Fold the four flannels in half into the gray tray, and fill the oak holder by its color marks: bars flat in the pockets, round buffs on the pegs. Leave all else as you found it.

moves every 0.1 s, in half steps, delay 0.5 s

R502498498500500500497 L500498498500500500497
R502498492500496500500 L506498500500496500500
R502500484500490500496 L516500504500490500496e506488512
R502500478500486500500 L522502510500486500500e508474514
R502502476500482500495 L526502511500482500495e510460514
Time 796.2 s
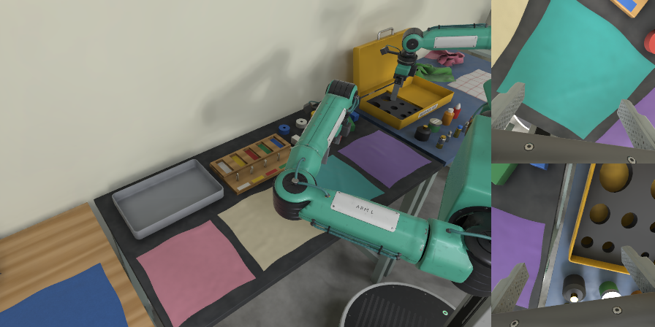C541 R650684573500600499550500587110e734613535 L566686480500600499550501587110e526651399

R501506472500480500500 L530506513502480500500e512472518
R503508470502478500495 L532506515502478500494
R501510466502476500500 L534510515500476500500
R501512464500474500493 L536512517500474500494
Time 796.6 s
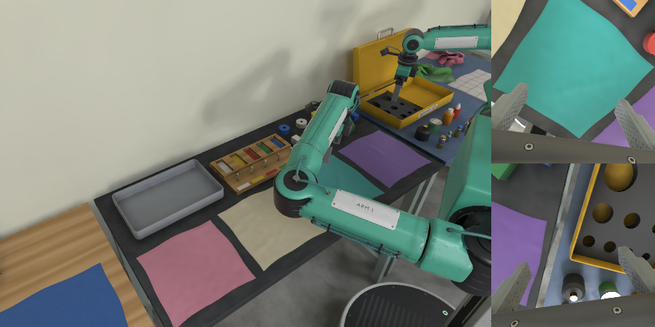C541 R650684571500600499544501590103e735613535 L569687482500600499544501590103e527648401

R503516464498472500500 L538516519500472500500
R503520462500470500494 L540518521500470500494
R501522460500470500500 L542520521502470500500
R501524460500470500494 L542522521502470500494
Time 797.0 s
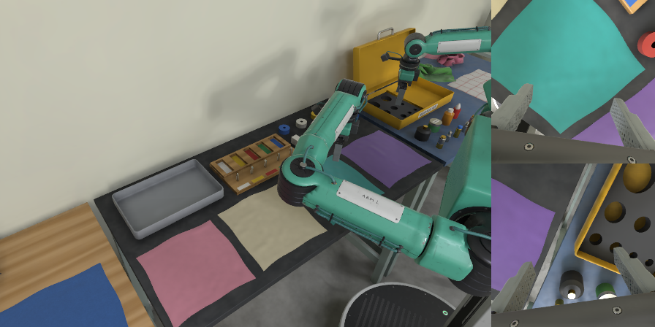C541 R650686565500600500528500596093e737614533 L576689486500600499528501596092e530644405

R503528460500470500500 L542526521500470500500
R503530458500470500494 L542528521500470500494
R501530460500470500500 L542528521502470500500
R501532460500470500494 L542530521502470500494
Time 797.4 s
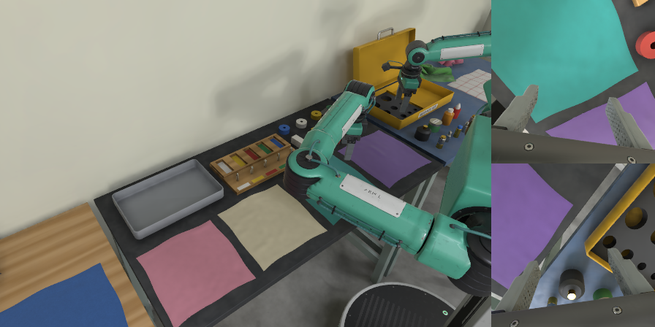C541 R651691557500600500506500600080e738615533 L584693491500600499506501600080e535646413

R501532462500470500500 L540530519502470500500
R503532462500472500495 L538530519502472500495
R501530466500474502500 L536528519500474498500
R501530468500476500496 L536528517500476498496
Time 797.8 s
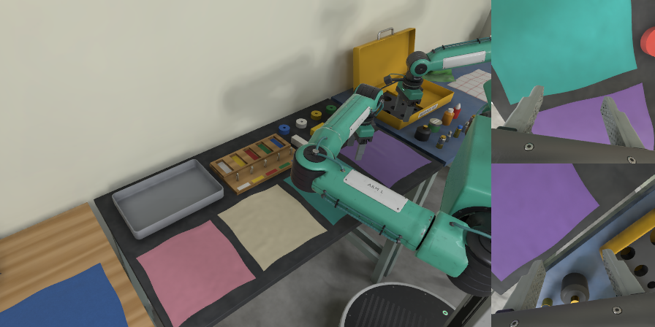C541 R651698549500600500483500598068e739617533 L594699496500600499483501598068e541648420

R501528470500478500500 L532526515502478500500
R501528472500480500497 L528524513502480500497
R501524474500482500500 L524522512500482500500
R502520476500484500500 L522520510500484500500
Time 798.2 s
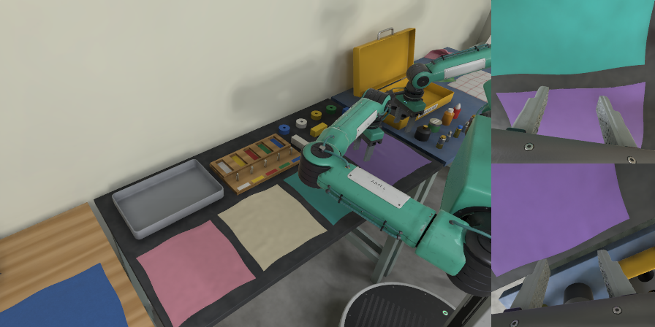C541 R651705541500600500462500592057e739619535 L602706501500600499462501592057e546652426

R502512484500488500500 L516514506500488500500
R502504492
L502498498
hold
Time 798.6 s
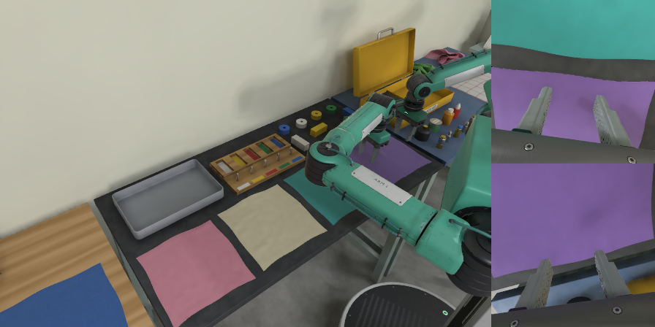C541 R651712535500600500446500584050e737621537 L609713505500600500447500585050e551655431

R500498498
hold
hold
R502498496 L502496494
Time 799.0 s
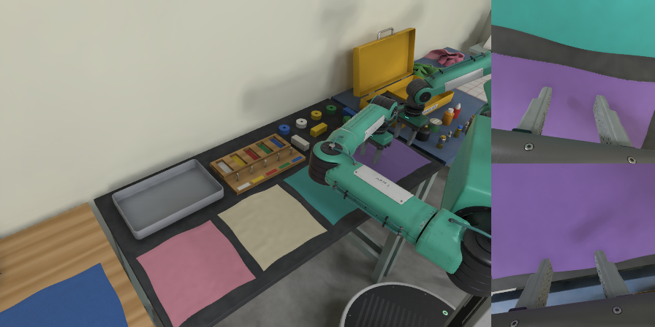C541 R651714533500600500443500582050e737622538 L610714506500600500443501582050e553656432

hold
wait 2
R500504498 L500504498
R500510498 L500510498
R500514498 L500516498
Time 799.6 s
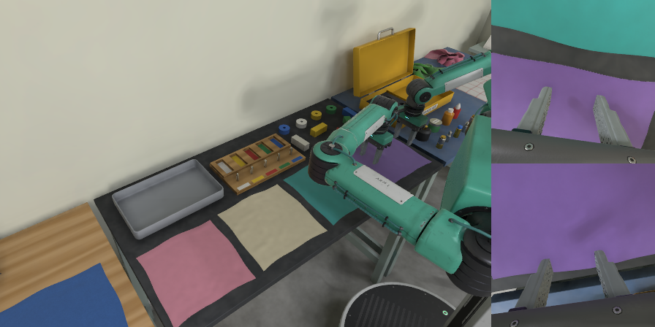C541 R651714533500600500443500582050e737622538 L611714505500600500443500582050e553655432

R500518496 L502518498
R500518496 L502520496
R502518498 L502520496
R502516498 L500516498
R500512498 L500512498
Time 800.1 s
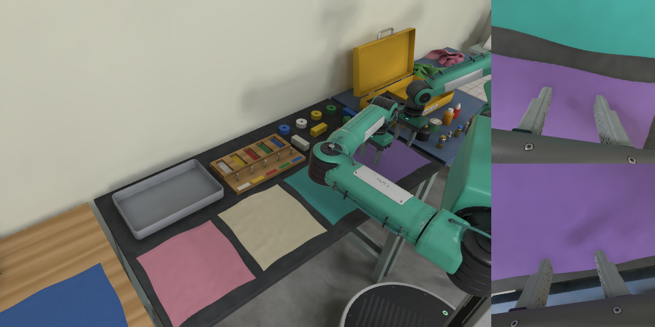C541 R651716533500600500443500582050e736623539 L611715505500600500443500582050e553657432

hold
R500500498
hold
hold
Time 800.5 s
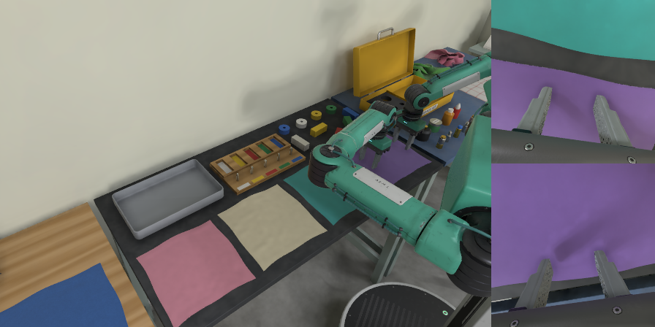C541 R651720533500600500443500582050e735625540 L611720505500600500443500582050e553659432

R500500498 L500502498
R500502498 L500504498
hold
R500502498
hold
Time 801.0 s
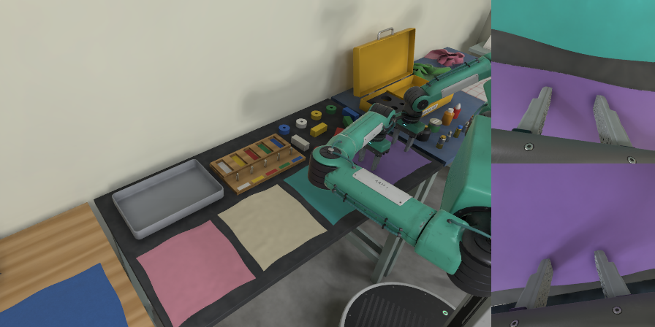C541 R651722533500600500443500582050e735626541 L611722505500600500443500582050e553659432

hold
R500504498 L502502498
R500506498 L502504498
hold
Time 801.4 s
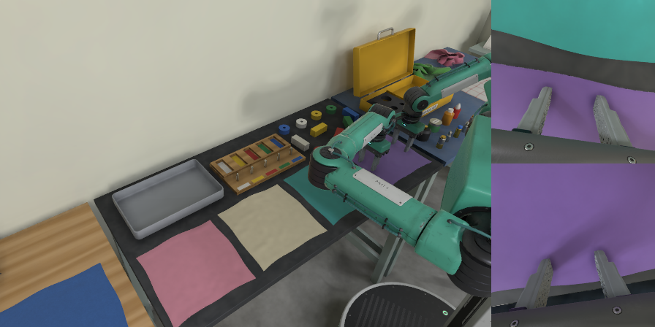C541 R651722533500600500443500582050e734626541 L611722505500600500443500582050e553660432

hold
R500504498500500502492 L502504498500500500492
R500504498500500502490 L502502498500500500490
R500502498
hold
L500502498
R500502498500500500490 L500502498500500498490
R500502498500500500490 L500502498500500500490
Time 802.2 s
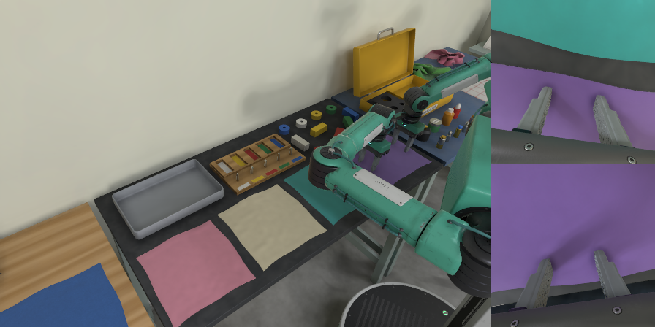C541 R651722533500600500443500582041e734626541 L611722505499600500443500582041e553660433

R500502498502500500503 L500502498500500500504
hold
hold
R502502498500500500493 L500502498500500500493
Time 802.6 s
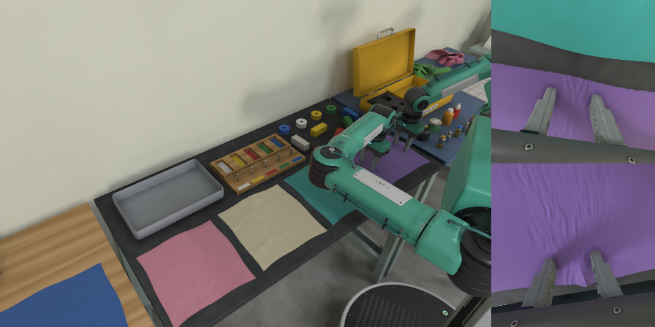C541 R651722533500600499443501582031e734626541 L611722505500600500443500582031e553660432

hold
hold
hold
R500502498500502502496 L500502496500500500495
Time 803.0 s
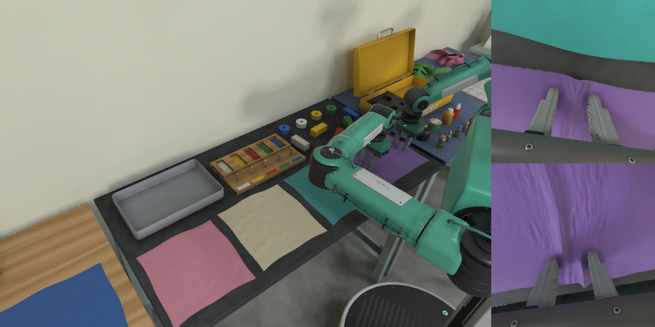C541 R651722533500600500443500582034e734626541 L611722505500600500443500582034e553660432

hold
R500502498500500500500
R500502498500500500493 L500502498500500500494
hold
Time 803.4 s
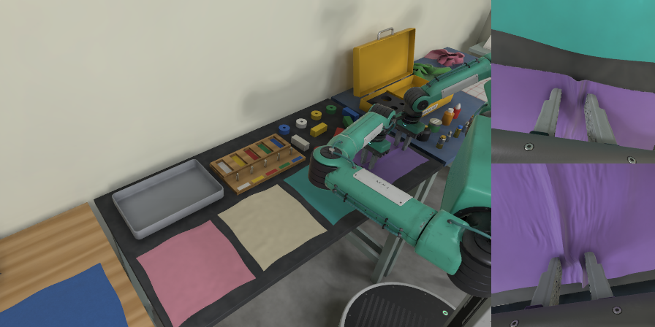C541 R651722533500600500443500582028e734626541 L611722505500600500443500582028e553660432

hold
R500502500500500500495 L500502498500500498495
hold
R500504500 L500502498500500500500
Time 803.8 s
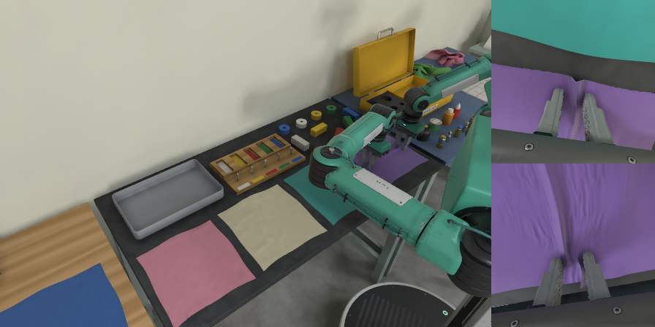C541 R651722533500600500444500583018e735626541 L611722505500600500443500582018e553659432

R500504500502500500495 L500502498500500500496
hold
hold
R500504500500500502496 L500502498500500500497
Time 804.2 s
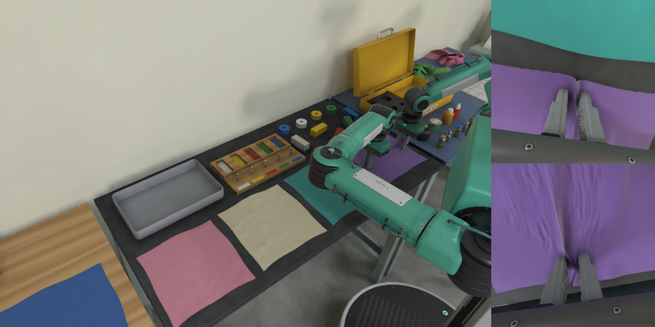C541 R651722533500600499444501583014e735626541 L611722505500600500444500583013e553660432

L500502496500500500497
L502502496500500500495
hold
hold
